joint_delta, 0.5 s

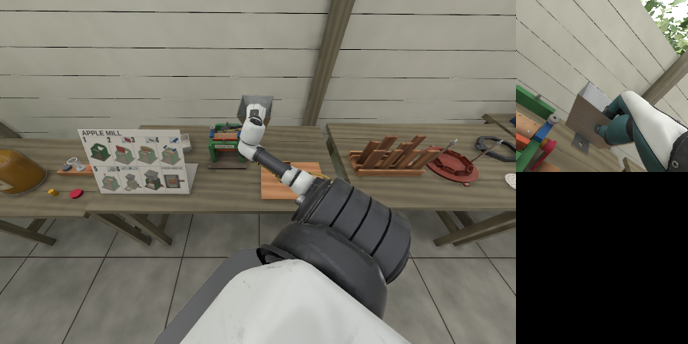R joints 5 39 95 -27 -62 67, 487 -576 1015, 31 -50 -81, 52 -62 59, 0, tips 16 40 124, 21 51 126, 4 51 124, -12 52 121, -27 52 109. Torso joints 399. Base. Head -50 51. Camera 45 -65 1495, 39 -48 -79, -77 -64 1

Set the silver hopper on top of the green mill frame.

R638304468404501353500t506541474i497473486m500492496r500497499l501498499 E500500
